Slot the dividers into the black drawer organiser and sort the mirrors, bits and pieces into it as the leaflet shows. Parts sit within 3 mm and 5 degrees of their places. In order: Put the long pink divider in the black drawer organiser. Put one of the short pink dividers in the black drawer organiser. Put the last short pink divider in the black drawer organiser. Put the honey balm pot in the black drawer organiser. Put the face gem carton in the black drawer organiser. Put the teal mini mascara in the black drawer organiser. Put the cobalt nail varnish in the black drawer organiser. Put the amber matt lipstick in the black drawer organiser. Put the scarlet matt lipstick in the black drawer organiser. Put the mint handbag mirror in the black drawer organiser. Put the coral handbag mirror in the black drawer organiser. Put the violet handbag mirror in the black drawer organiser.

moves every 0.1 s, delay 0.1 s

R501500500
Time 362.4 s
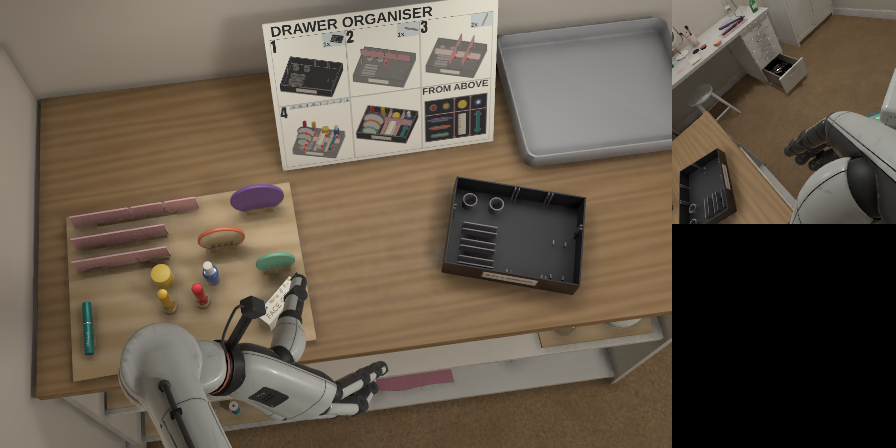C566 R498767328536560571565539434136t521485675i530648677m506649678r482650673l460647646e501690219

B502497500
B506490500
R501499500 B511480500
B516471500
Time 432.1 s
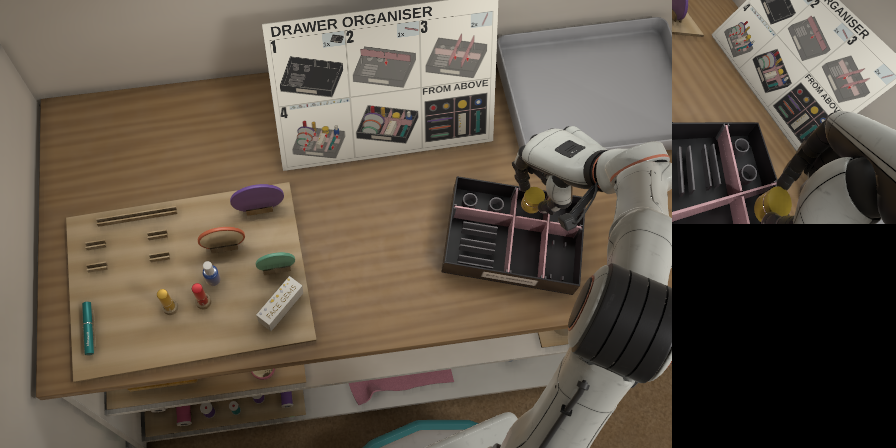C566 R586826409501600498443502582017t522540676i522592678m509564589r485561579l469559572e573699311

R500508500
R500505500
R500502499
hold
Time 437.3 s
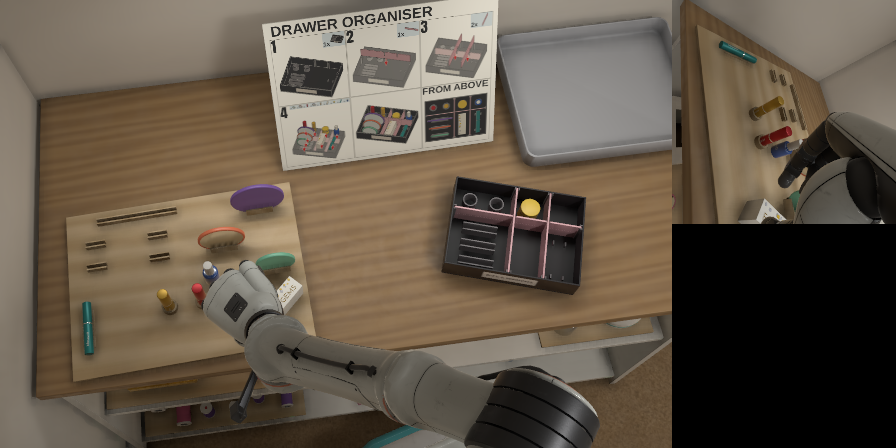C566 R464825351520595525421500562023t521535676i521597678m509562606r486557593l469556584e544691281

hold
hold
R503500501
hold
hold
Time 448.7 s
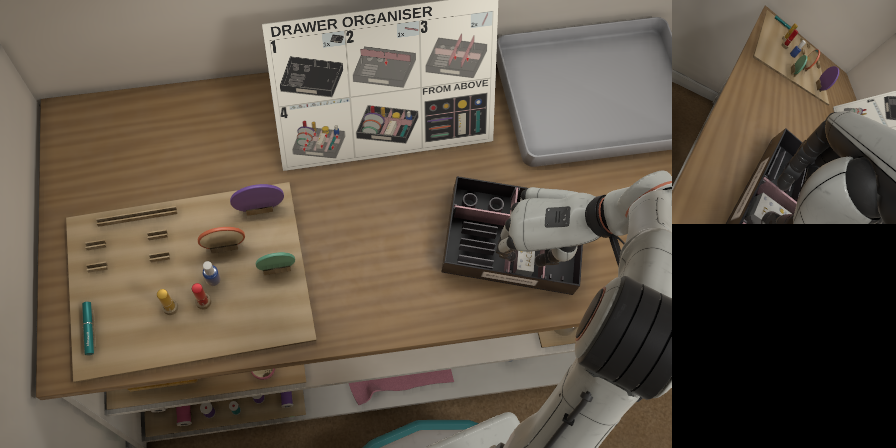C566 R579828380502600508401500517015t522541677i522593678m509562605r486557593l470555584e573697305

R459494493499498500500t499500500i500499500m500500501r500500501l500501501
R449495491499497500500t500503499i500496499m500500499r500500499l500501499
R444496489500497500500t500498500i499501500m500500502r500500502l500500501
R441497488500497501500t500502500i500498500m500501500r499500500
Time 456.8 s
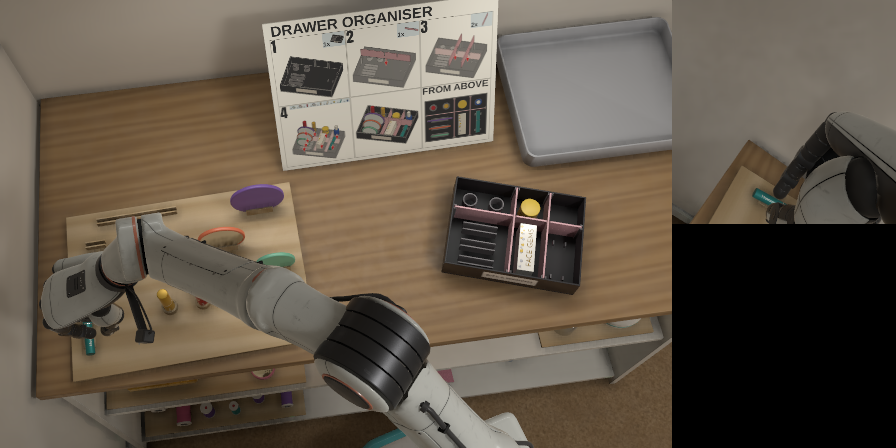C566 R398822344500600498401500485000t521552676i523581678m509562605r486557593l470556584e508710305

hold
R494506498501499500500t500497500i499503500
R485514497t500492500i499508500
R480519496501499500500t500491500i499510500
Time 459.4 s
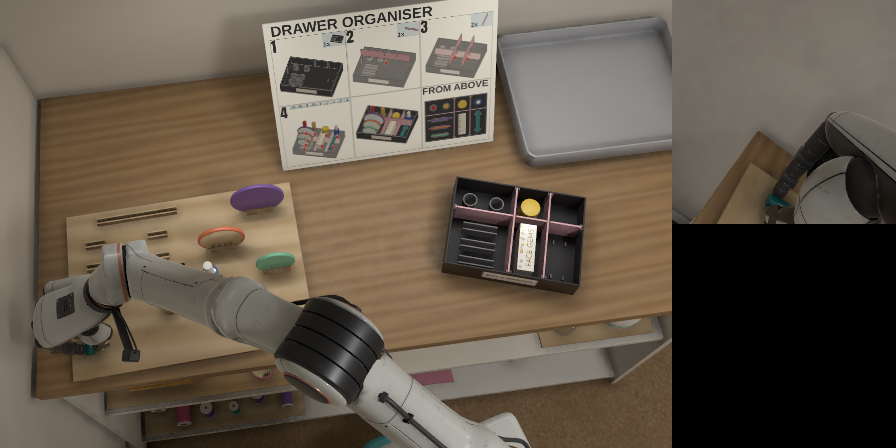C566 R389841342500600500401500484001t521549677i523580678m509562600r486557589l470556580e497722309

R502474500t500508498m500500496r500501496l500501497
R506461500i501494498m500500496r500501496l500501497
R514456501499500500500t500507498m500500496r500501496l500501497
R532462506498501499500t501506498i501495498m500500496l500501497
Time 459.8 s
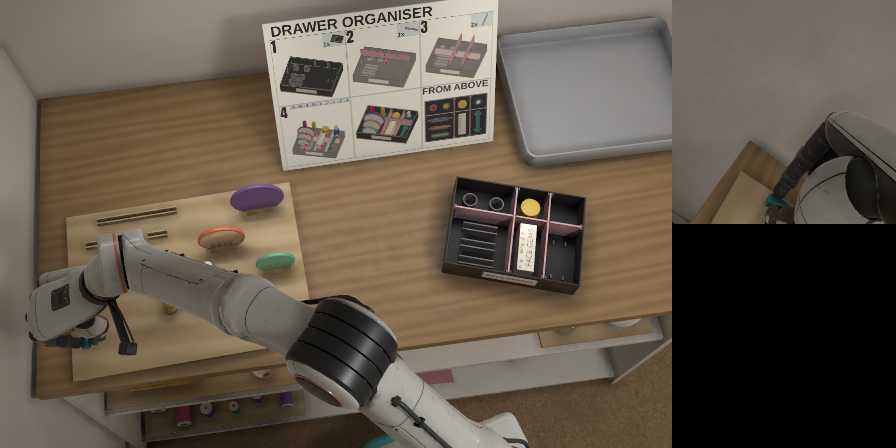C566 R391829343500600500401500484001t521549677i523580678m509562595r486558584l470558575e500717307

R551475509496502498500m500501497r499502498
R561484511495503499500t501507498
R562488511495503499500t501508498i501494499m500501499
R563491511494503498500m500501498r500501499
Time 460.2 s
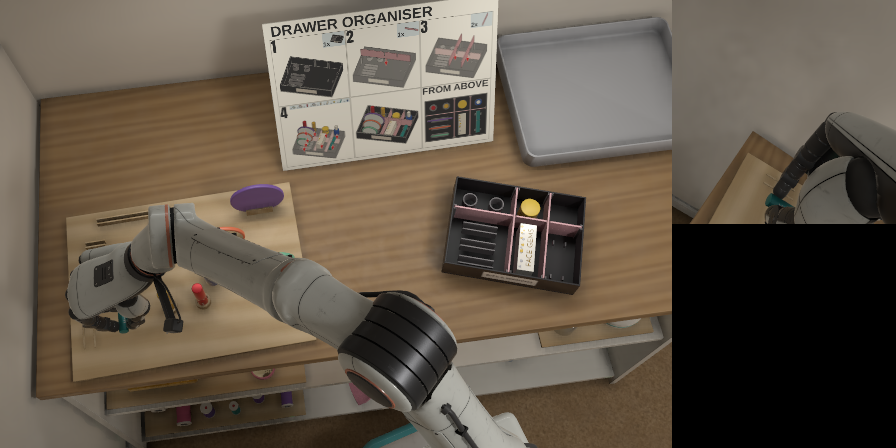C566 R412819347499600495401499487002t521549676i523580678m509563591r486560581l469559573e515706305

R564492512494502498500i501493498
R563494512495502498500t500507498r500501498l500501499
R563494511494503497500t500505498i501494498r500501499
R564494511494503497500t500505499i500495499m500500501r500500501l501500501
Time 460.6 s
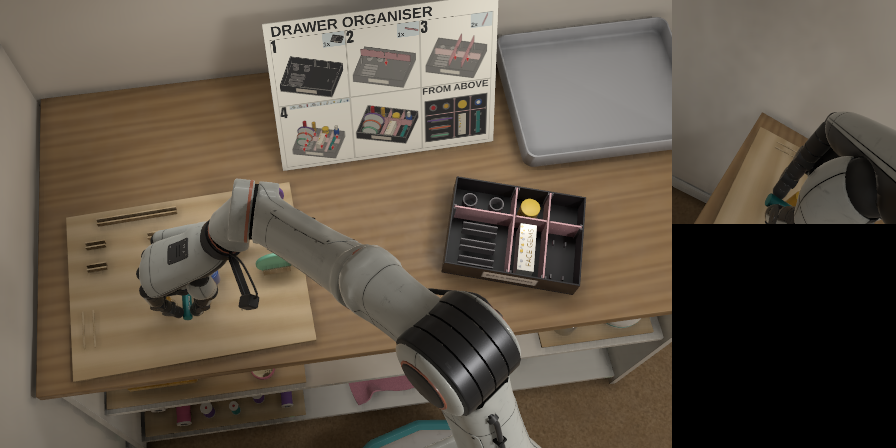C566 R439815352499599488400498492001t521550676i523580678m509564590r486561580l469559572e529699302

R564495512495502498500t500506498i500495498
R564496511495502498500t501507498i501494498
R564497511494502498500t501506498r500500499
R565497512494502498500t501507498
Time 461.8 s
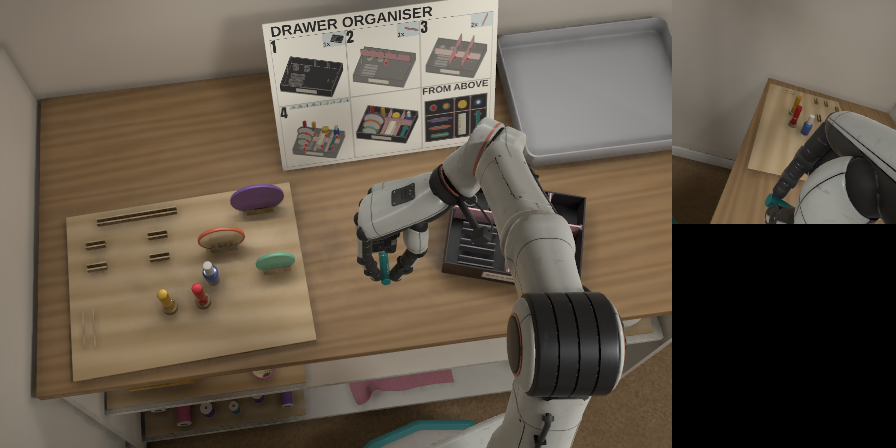C566 R524810367496594466400498507001t521549676i523580678m510564590r485561580l469559573e557695305

R564500511494502499500
R564500512494502499500
R564500511494502499500
R563501511494502498500
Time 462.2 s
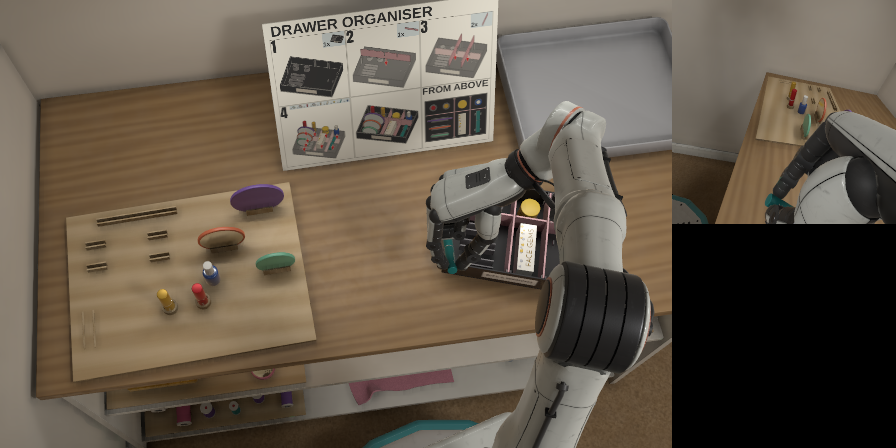C566 R551810372493591460401497511001t521549676i523580678m510564590r485561580l469559573e567700314

R563501511495502499500
R563501511495502499500
R564502511494503499500
R562504510494503499500
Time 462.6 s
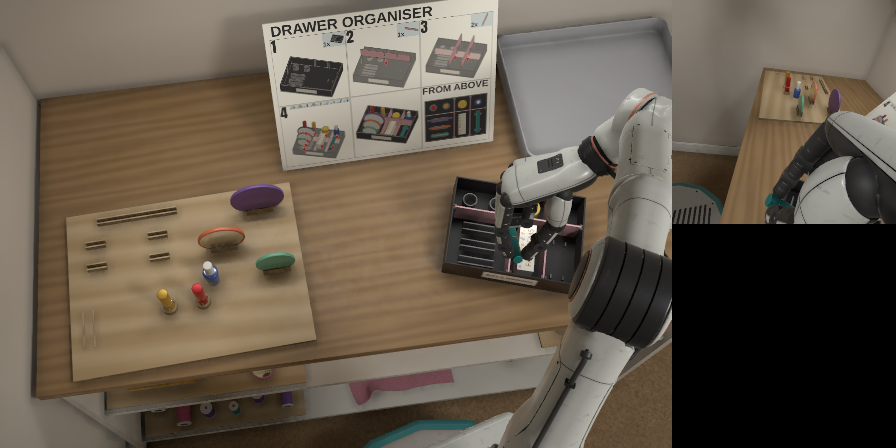C566 R575810377491589455401498515001t521549676i523580678m510564590r485561580l469559573e576706321

R559507509495502499500
R541519507496501499500
R522531504
R508531501
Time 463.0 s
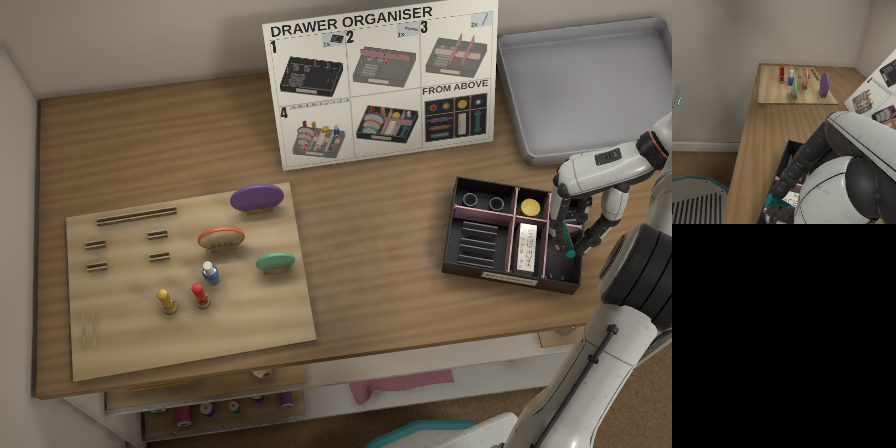C566 R597817381488585449402498519001t521549676i523580678m510564590r485561580l469559573e590720332

R502523499
R499512499
hold
hold
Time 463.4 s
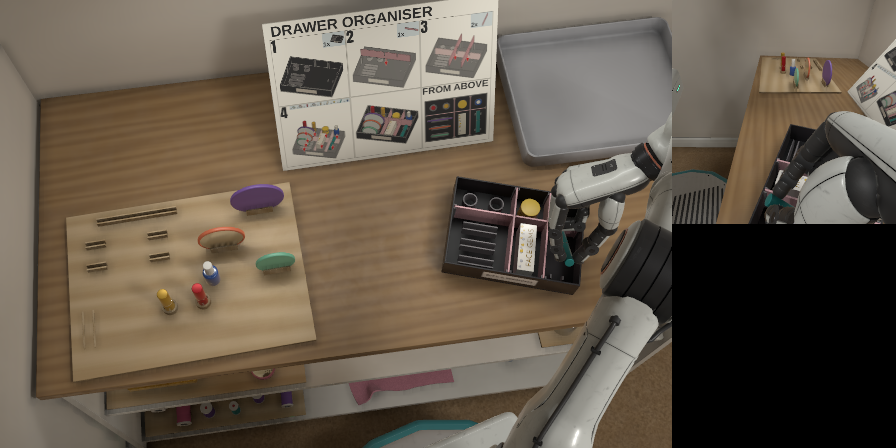C566 R598824381489585449402499519001t521549676i523580678m510564590r485561580l469559573e591723334

hold
hold
hold
R498500498
hold
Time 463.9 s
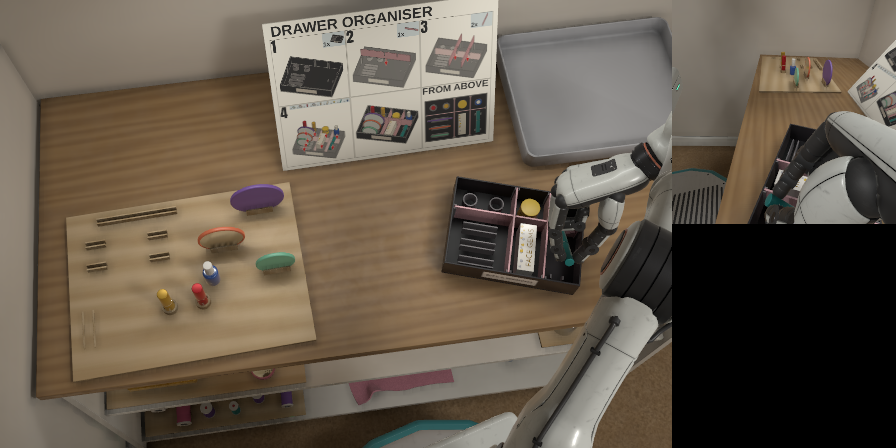C566 R598824381490585449402499519001t521549676i523580678m510564590r485561580l469559573e591723334

hold
R499499499
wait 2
R499502498503504499500
R499505498506507498500
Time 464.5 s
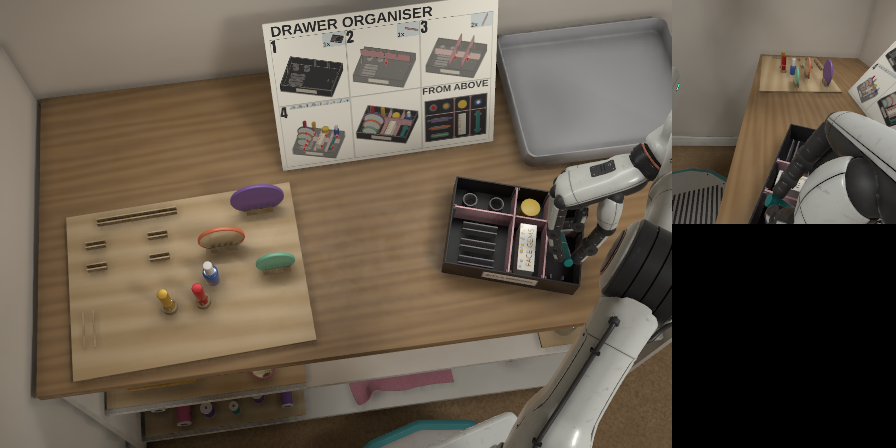C566 R597824381490586450402500519001t521549676i523580678m510564590r485561580l469559573e591723334

R500506498505505498500
R500507499
R500509501
R500509502
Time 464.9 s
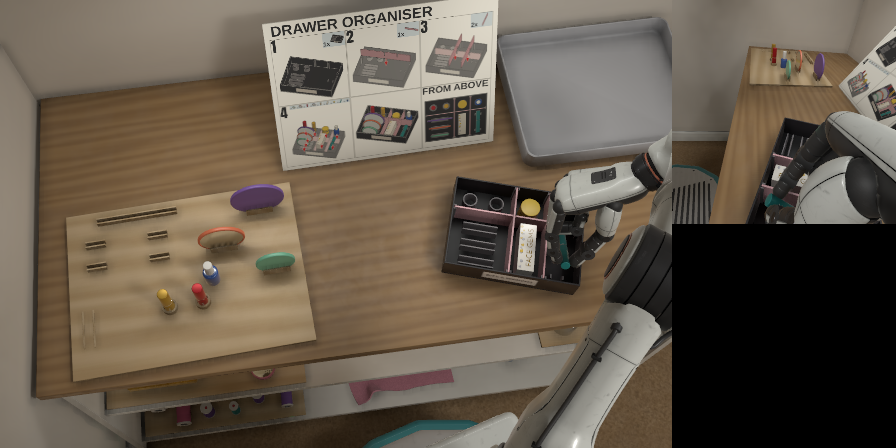C566 R597829381489588454403500525001t521549676i523580678m510564590r485561580l469559573e591721331

R500507502
R500505501
hold
R499500500
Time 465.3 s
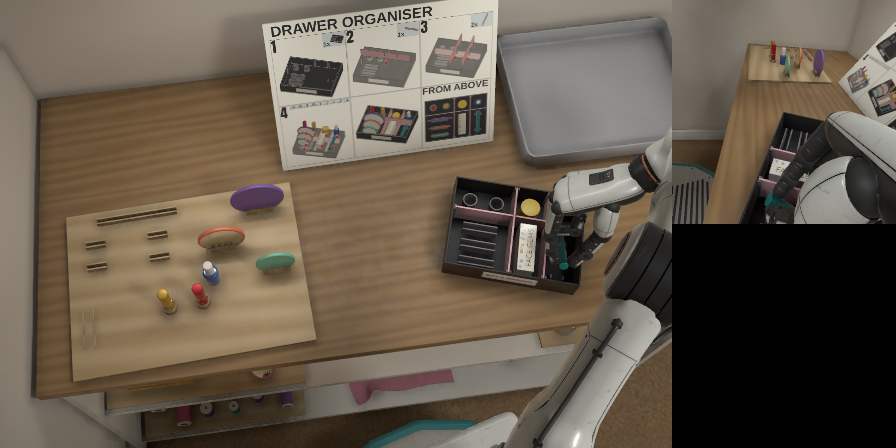C566 R597831382489588454403500525001t521549676i523580678m510564590r485561580l469559573e592722333

hold
R500500500
hold
hold
Rt500506499m500500499
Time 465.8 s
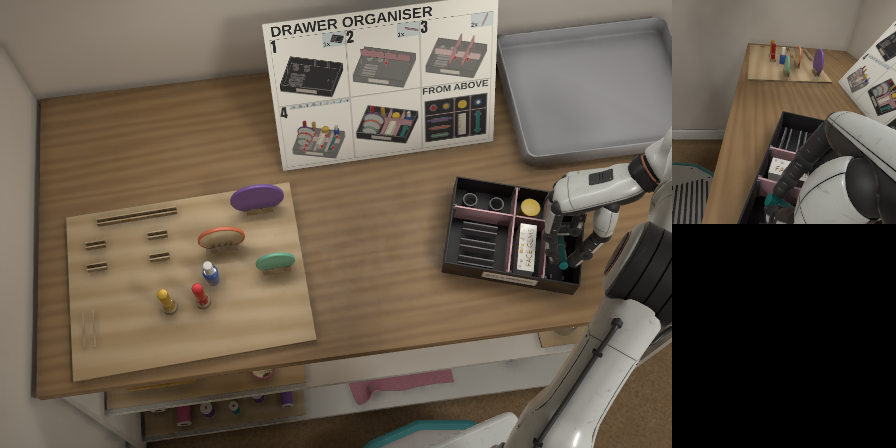C566 R597831382489588455403500525001t521549676i523580678m510564590r485561580l469559573e592722333

Rt500502499i500498499
Rt500499500i500501500m500500501
Rt500499500m500500501
Rt500498500i500502500
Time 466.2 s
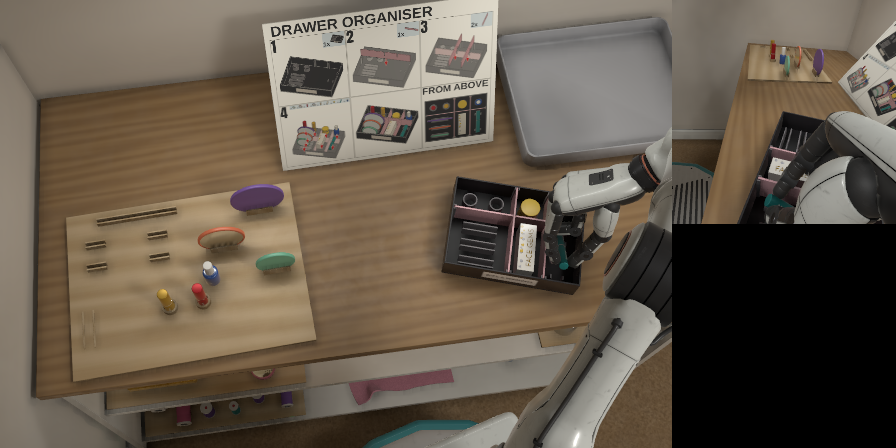C566 R597831382489588455403500525003t521548676i523581678m510564589r485561580l469559573e592722333

Rt500498500i500503500
R499499499t500496500i499504500
Rt501498500i499506500m500501504r500499502l501497503
Rm499498509r500497509l501497508
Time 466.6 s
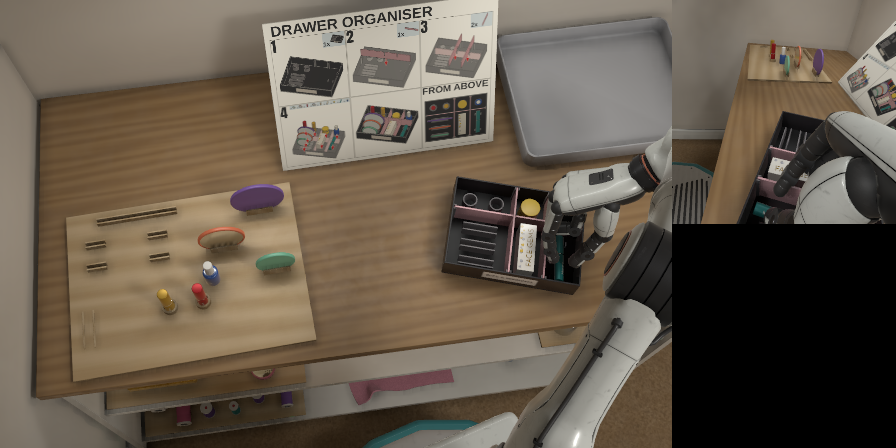C566 R597831382489588455403500525007t521546676i523584678m510564590r485561580l469559573e592722333

Ri499503500m499499506r500498506l500499506
Rm500496507l501499504
Rm500499507r500500503l501500502
Rm500500507l501500502
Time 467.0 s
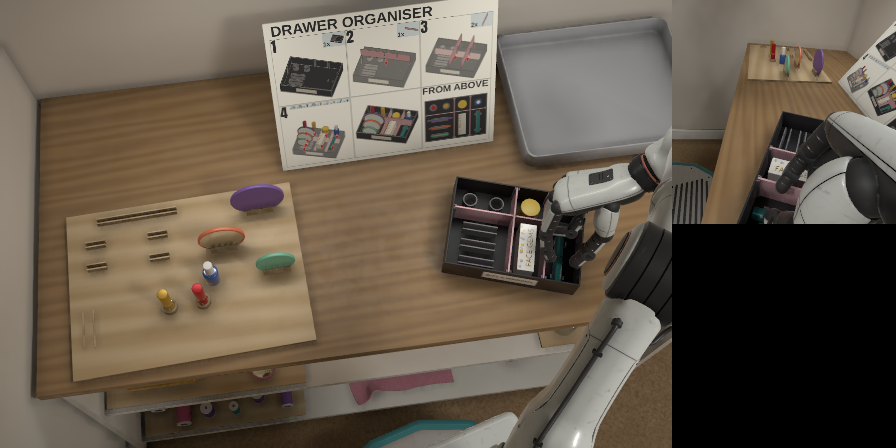C566 R597831382489588455403500525009t522545676i522589678m509561600r485558587l469556580e592722333

Rm500501503r500500503l500500502
Rm500501502r500500503l500500502
R499498499r500500503l500500503
R500490500l501500502
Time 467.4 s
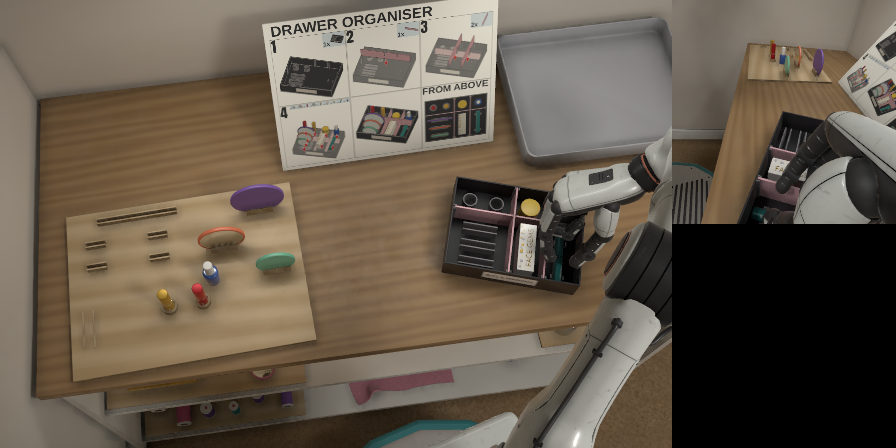C566 R597831382489588455403500525009t522545676i522589678m509562605r486558591l469556582e592722333

R500480501501501500500r500499502
R502472505505501500500
R504471510509501500500
R505479511510501501500l500500501
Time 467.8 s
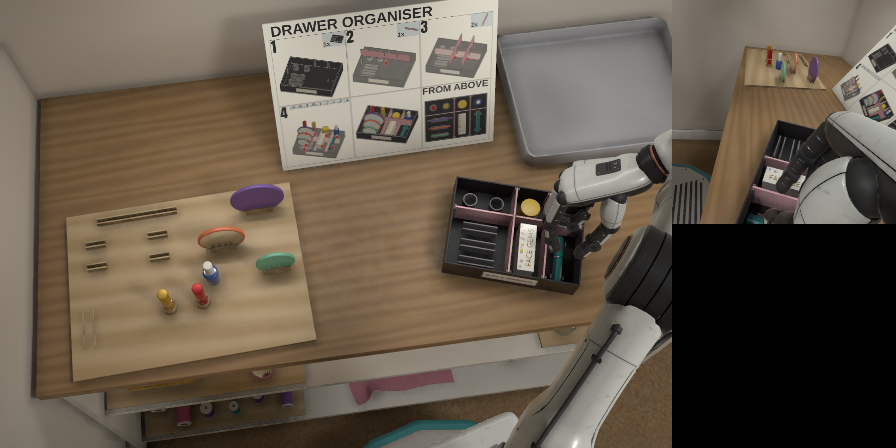C566 R598823385488591459403499526009t522545676i522589678m509562605r486557594l470556584e591719330

R504489510508501501500
R503497506505501500500
R501499502
hold
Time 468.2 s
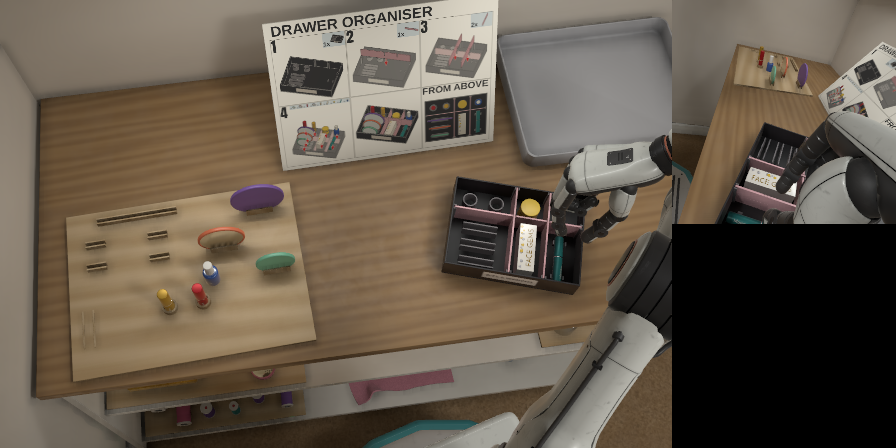C566 R600819389487594469404496527009t522545676i522589678m509562605r486557594l469556585e590716327

hold
Rt504501500i499505501
Rt534514497i499527502m499501519r500500503l501499501
Rt562541481i502571491m496532560r498509544l500500519
R499499499t564565458i508593471m493604566r492565576l491526554
Rt532576442i511578463m496646518r485628551l476585554
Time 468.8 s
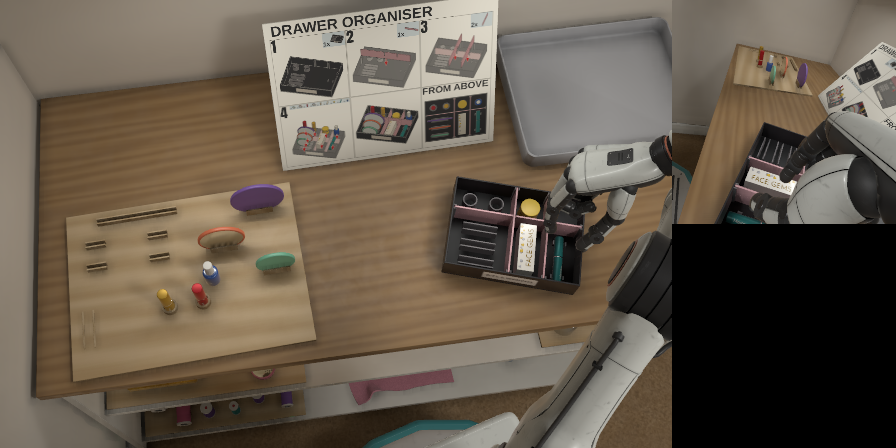C566 R600819389487594469404496527013t558559673i521622680m508565633r487556606l470554590e590716327

Rt494565447i512539474m502610482r490630500l470611515
Rt484537470i509512489r500574474l482582485
Rt493511490i506504496m502512490r503522485l494530483
Rt500494507i504493506m500476516r502498502l498506495
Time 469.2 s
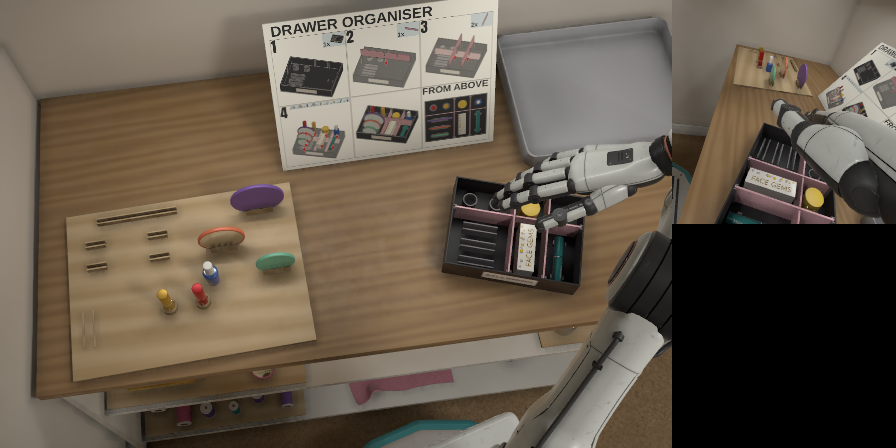C566 R600819389487594469404495527037t583645607i536698644m506709653r474696647l442665629e590716327

Rt494483519i503480517m500404525r504436526l501480512
Rt479476524i503471522m501355478r509370497l516419515
Rt465475518i502469520m502386424r510373439l528389471
Rt471486507m501449419r507430412l523418434
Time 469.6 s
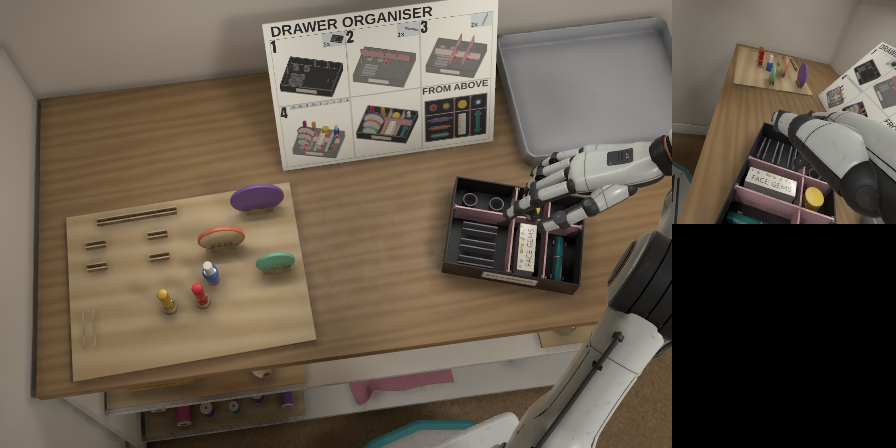C566 R600819389487594469404496527000t569624630i541674663m507579656r482590662l451608648e590716327

Rt485495499i500487506l514473441
Rt497496500m500500488r500501481l503499478
Rt500496503m500500496l501500497
R500498502502500501500t499495503r500500499l501500497
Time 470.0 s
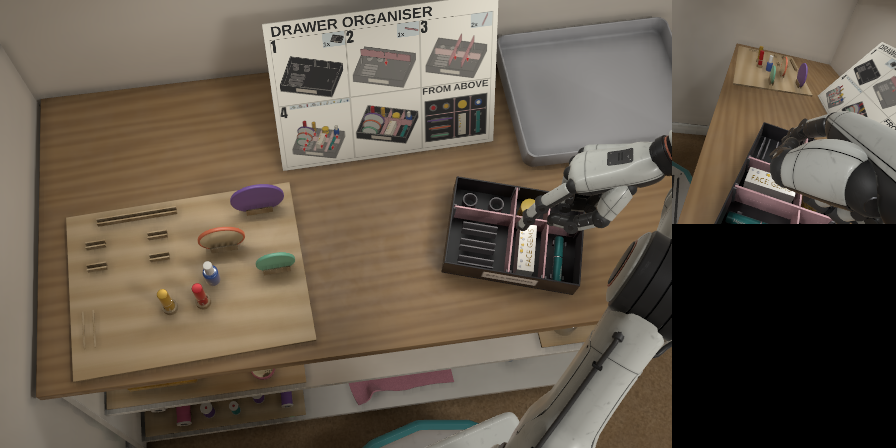C566 R600819389487594469404496527000t548615632i541657672m508557592r486553584l469552582e590716327

R503494508507500501500t499497501l500500497
R507497516513501501500l500500497
R511510524519501502500l500501498
R511524526521501502500
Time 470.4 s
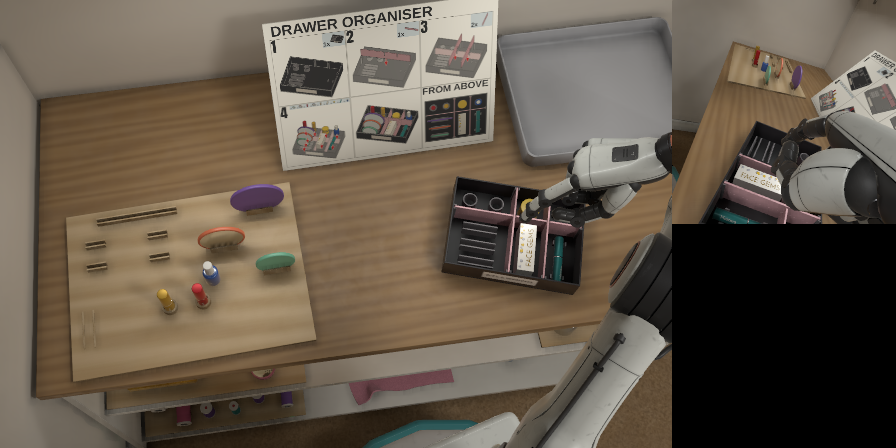C566 R601818394486597479404492527000t547611634i541656672m508557590r486553583l469552579e591715326

R508535520517500501500
R505536512511500501500
R501530505506500500500
R500518501
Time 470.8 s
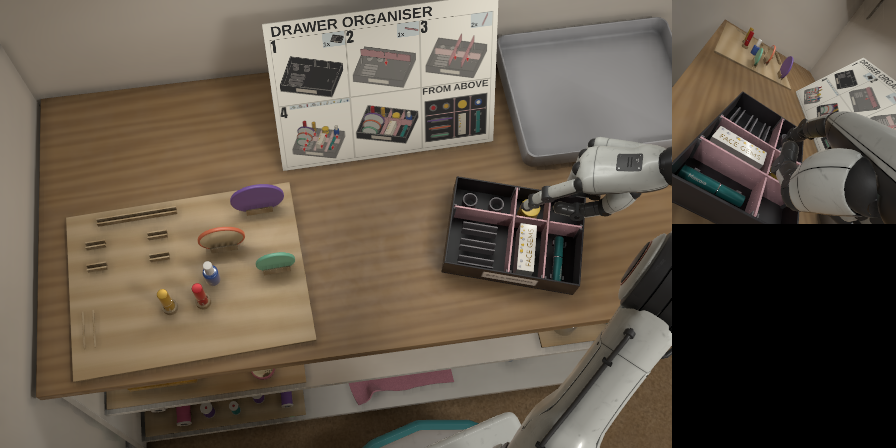C566 R605833404482598502405482525000t547611634i541656672m508557590r486553583l469554578e597722329

R499508499
hold
hold
hold
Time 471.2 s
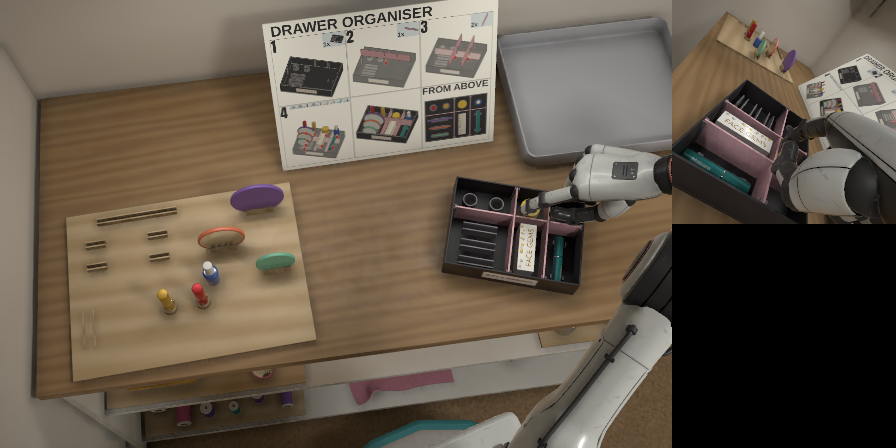C566 R605836405483598504405482524000t547611634i541656672m508557590r486553583l469554578e597723330

R498499497500503500500
R497499494500506500500
R497499493501507500500
R497499494501508500500
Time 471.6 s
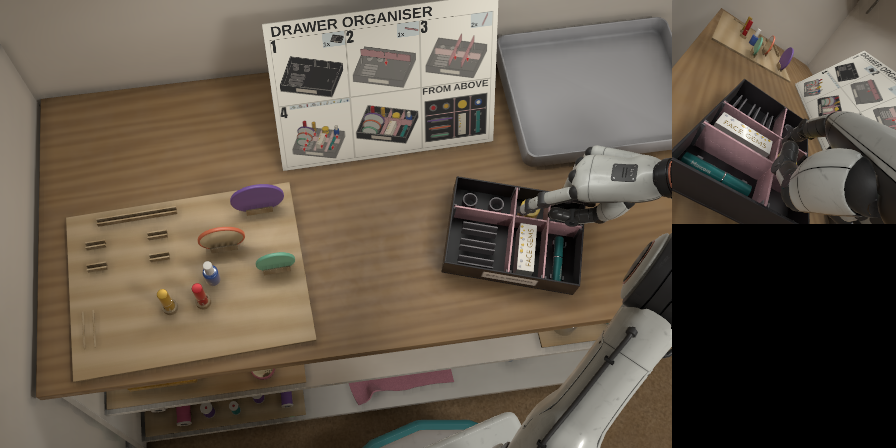C566 R604836403483598505406482530000t547611634i541656672m508557590r486553583l469554578e596720327

R497499494500508500500
R496499494500507500500
R496499494500507500500
R497499494500507500500
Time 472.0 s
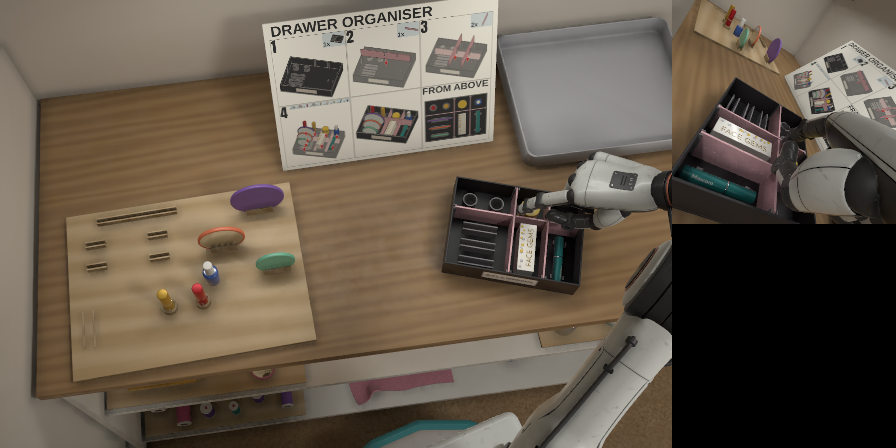C566 R603837402484598507410482539000t547611634i541656672m508557590r486553583l469554578e595717324

R497499493501507500500
R497499494501507500500
R496498494500507500500
R496498494500507500500
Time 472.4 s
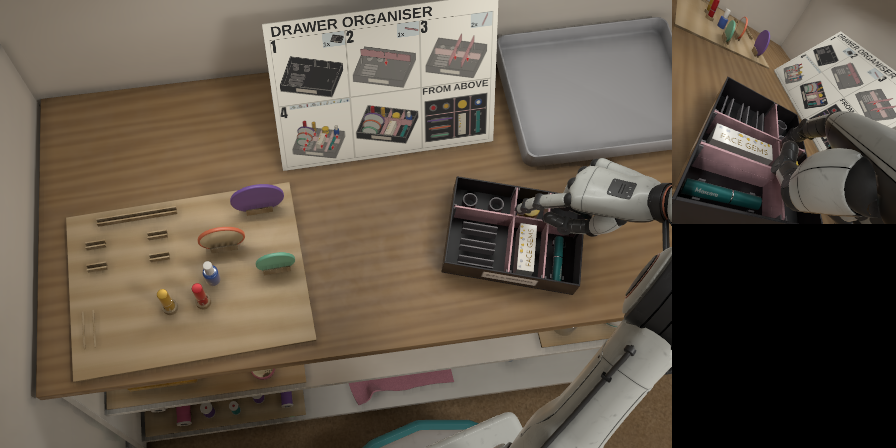C566 R602837399484598509416482550000t547611634i541656672m508557590r486553583l469554578e593712320

R496499494501507499500
R497499494501507499500
R497499494500507500500
R497499494500507500500
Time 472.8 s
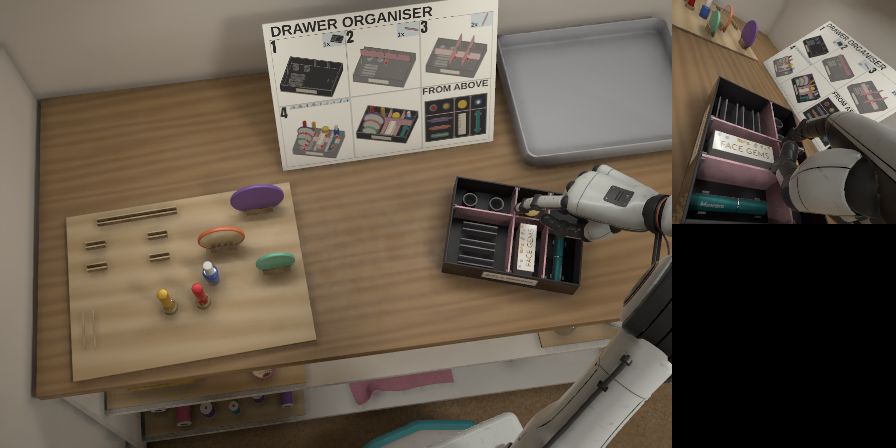C566 R601836397486598511421482559000t547611634i541656672m508557590r486553583l469554578e591708316

R496500494500507500500
R496499494500507500500
R496499494500507500500
R497499495501507499500
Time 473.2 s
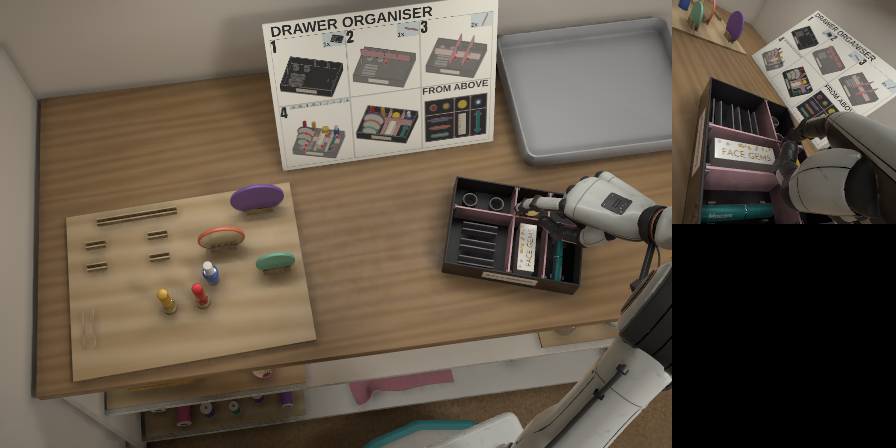C566 R600837395487598512428482567000t547611634i541656672m508557590r486553583l469554578e589706313

R497499494501507499500
R496499494500507500500
R496499494500507500500
R497499495500507500500
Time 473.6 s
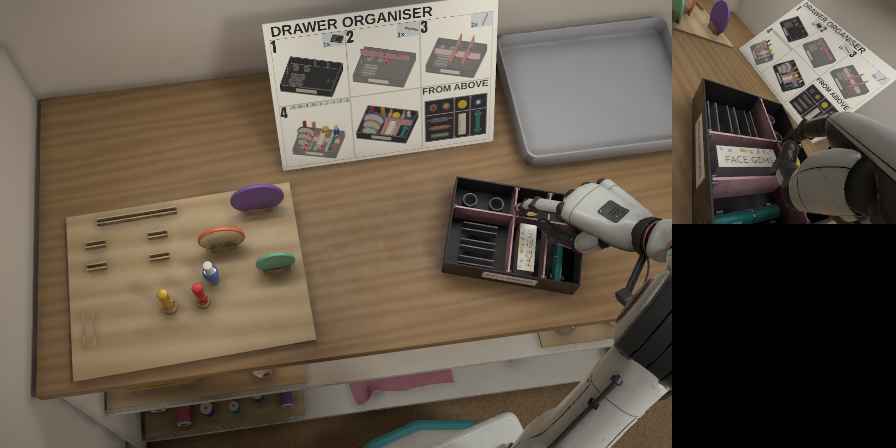C566 R599836393489598513436482575000t547611634i541656672m508557590r486553583l469554578e586703310

R497499494500507500500
R496500494500507500500
R496499494501507499500
R497500495500507499500
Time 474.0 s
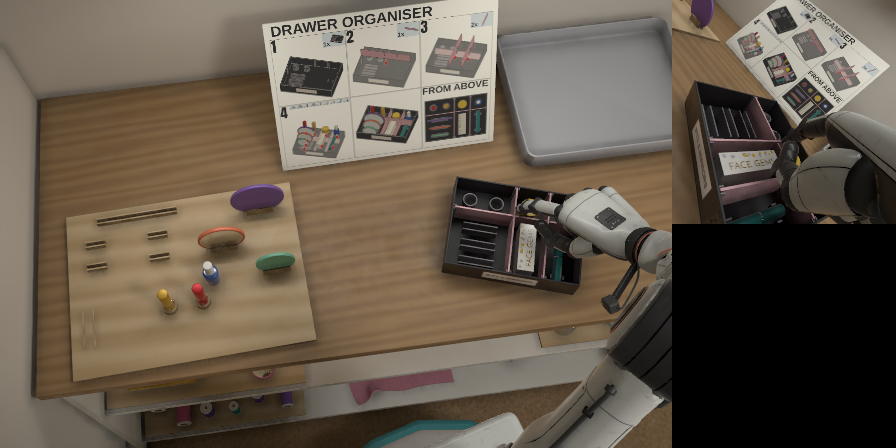C566 R597837390490598514444482581000t547611634i541656672m508557590r486553583l469554578e583701306

R498502497500504500500
R498504499
R499505499
R500499499
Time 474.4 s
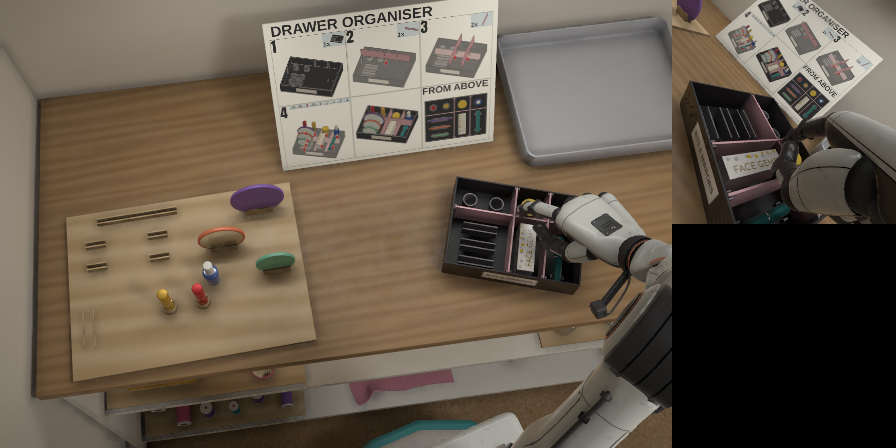C566 R597837389491598515450482585000t547611634i541657672m508557590r486553583l469554578e582699305

Ri500498501
hold
hold
hold
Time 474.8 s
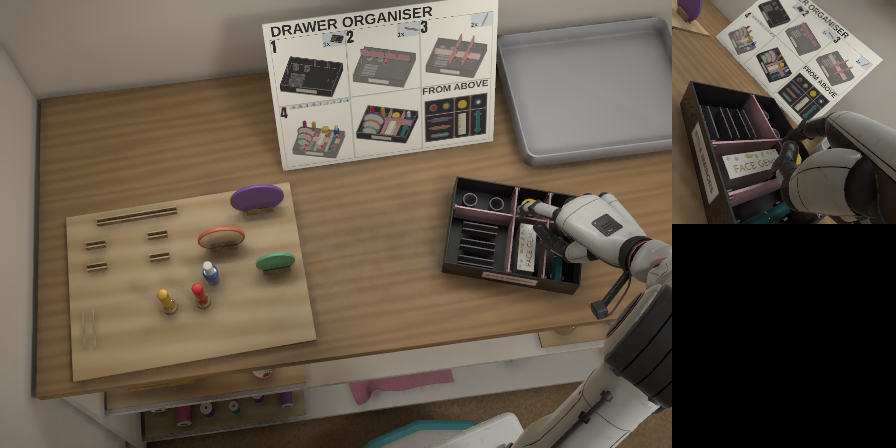C566 R597837389491598515449482584000t547611634i541656672m508557590r486553583l469554578e582699305

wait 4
R500500500i499499500
hold
R500499500i499499501
R500497500
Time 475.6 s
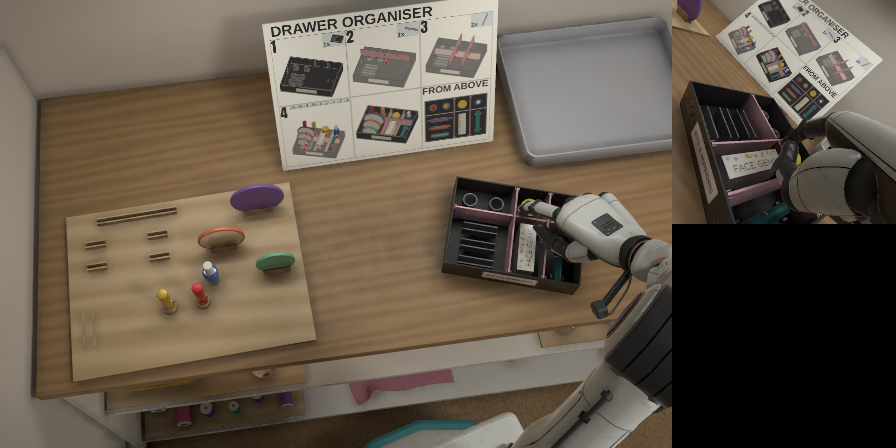C566 R597837389491598515449482584000t547611634i541656672m508557590r486553583l469554578e582700305

R500493500i500499501
R499489499i501500500
R499486499
R500490500
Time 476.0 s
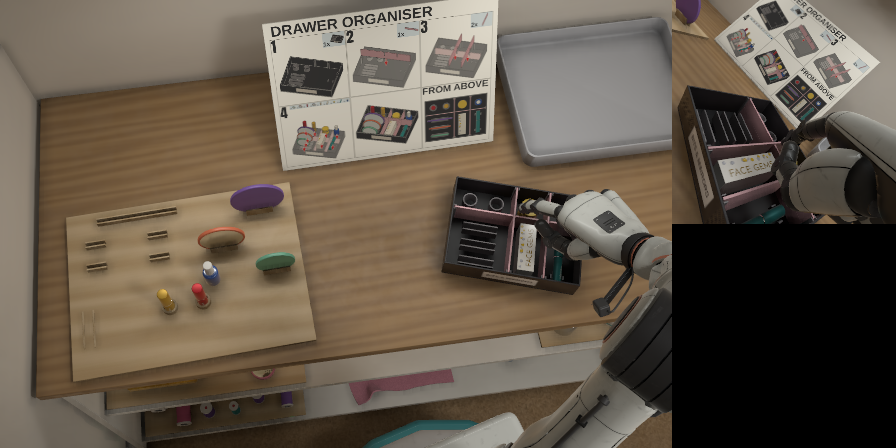C566 R597833389491598515449482584000t547611634i541655673m508557590r486553583l469554578e580698302

R500496500
hold
hold
R503500504500494500500
R507500508500487500500
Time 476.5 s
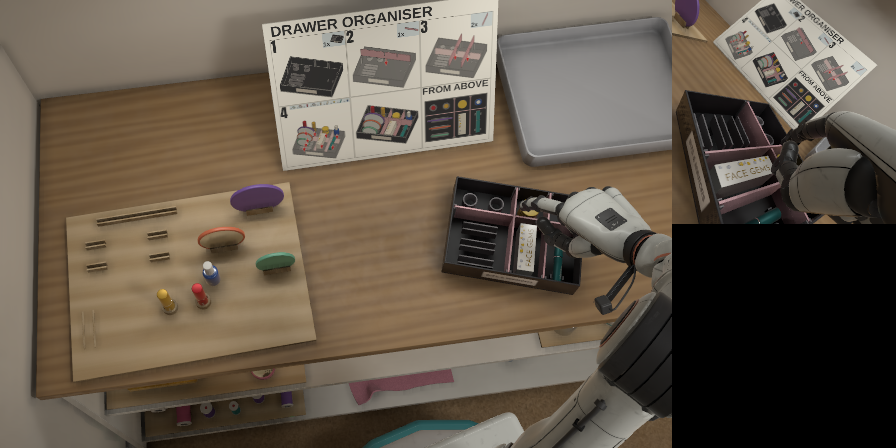C566 R597832389491598515449482584000t547611634i541656673m508557590r486553583l469554578e579698302

R510501513500480500500
R511502517499475500500
R511504519499473500500
R509505521499472500500
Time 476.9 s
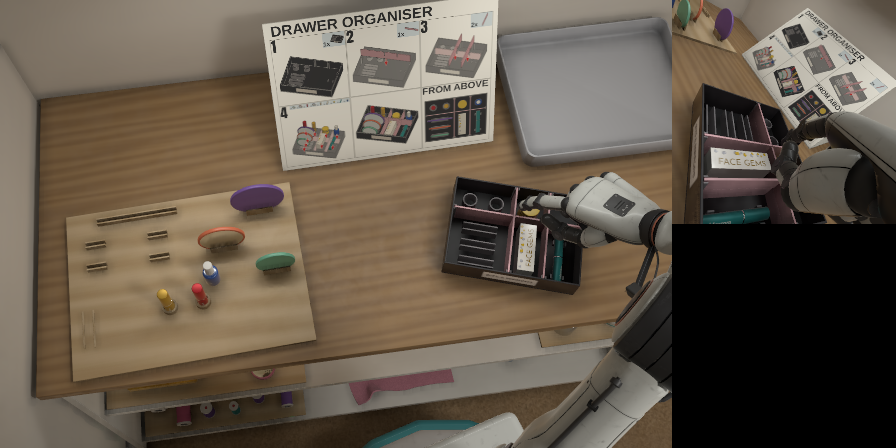C566 R601832395488598512428483567000t547611634i541656673m508557590r486553583l469554578e587704311

R506506521499474501500
R503506520499476500500
R501505515499482500500
R500503510500488500500
